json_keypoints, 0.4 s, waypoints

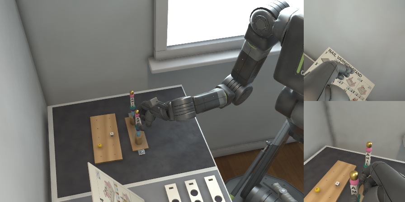R 393 -433 102, 56 -26 -79, -43 -90 0, 2, tips 17 34 106, 18 56 108, 7 45 63, -10 42 56, -22 42 51. L 510 106 387, -5 -98 -17, -100 5 1, 96, tips 15 12 123, 21 -106 124, 4 -106 125, -13 -107 122, -28 -104 102. Base. Camera 944 234 1088, -48 -51 -71, -73 69 0
{"right": {"points": [326.4, -401.6, 196.2, 397.8, -423.3, 101.6, 388.4, -443.0, 101.5], "thumb": [17.4, 33.7, 106.5], "index": [18.4, 56.5, 108.3], "middle": [6.5, 44.6, 62.6], "ring": [-10.1, 42.4, 56.1], "little": [-21.9, 41.9, 51.0]}, "left": {"points": [516.2, 224.5, 407.7, 452.1, 109.4, 387.4, 567.9, 103.5, 386.2], "thumb": [15.0, 12.0, 123.1], "index": [21.1, -105.6, 124.2], "middle": [4.0, -106.2, 125.3], "ring": [-12.6, -106.9, 121.5], "little": [-28.1, -104.4, 102.2]}, "base": [0.0, 0.0, 0.000]}

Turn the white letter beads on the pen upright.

{"right": {"points": [326.4, -401.8, 195.7, 397.4, -424.2, 101.0, 388.8, -442.3, 101.0], "thumb": [18.3, 37.9, 103.6], "index": [19.5, 49.8, 104.8], "middle": [6.5, 44.6, 62.5], "ring": [-9.7, 41.2, 57.4], "little": [-21.3, 41.5, 51.3]}, "left": {"points": [516.9, 224.3, 407.5, 452.7, 109.2, 387.1, 568.6, 103.3, 386.0]}, "base": [-0.2, -0.6, 0.000]}
